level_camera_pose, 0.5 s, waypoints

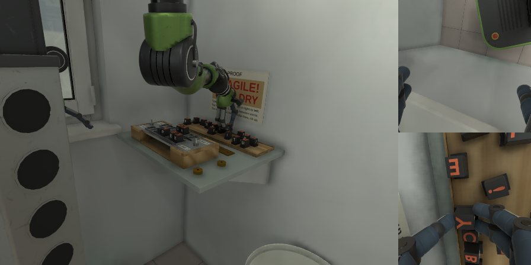R 132 257 904, 17 97 16, -71 24 -67, 20, tips 0 -19 146, 12 19 147, -12 18 147. L -418 257 696, 24 94 25, -65 34 -67, 126, tips 0 75 145, 12 -74 147, -12 -74 147. Base. Camera 309, 1 31 95, 100 -4 0
R533564476517597516429524433020t500500500i500500500m500500500 L395564424524594525435534433126t500500500i500500500m500500500 B500500500

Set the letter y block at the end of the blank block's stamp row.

R514547470517597516429524434005t500505499i500497499m500496499
